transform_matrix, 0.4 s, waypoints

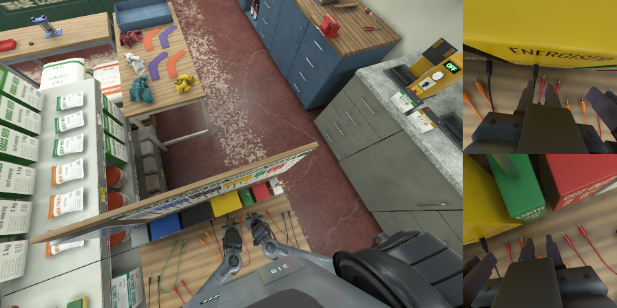R 164 -127 88, 36 -4 -93, -19 -98 -3, 26. L 171 0 88, 36 -6 -93, -10 -99 3, 26. Base. Camera 213 -19 1061, 34 -12 -93, -33 -94 0
right matrix: 0.913 -0.193 0.359 0.164 -0.192 -0.981 -0.041 -0.127 0.360 -0.032 -0.933 0.088; gripper: 0.026
left matrix: 0.929 -0.104 0.355 0.171 -0.088 -0.994 -0.062 0.000 0.360 0.027 -0.933 0.088; gripper: 0.026
base: 0.000 0.000 0.000

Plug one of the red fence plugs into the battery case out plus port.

right matrix: 0.908 -0.230 0.350 0.160 -0.215 -0.973 -0.081 -0.148 0.359 -0.002 -0.933 0.086
left matrix: 0.928 -0.116 0.353 0.167 -0.106 -0.993 -0.048 -0.016 0.356 0.008 -0.934 0.085
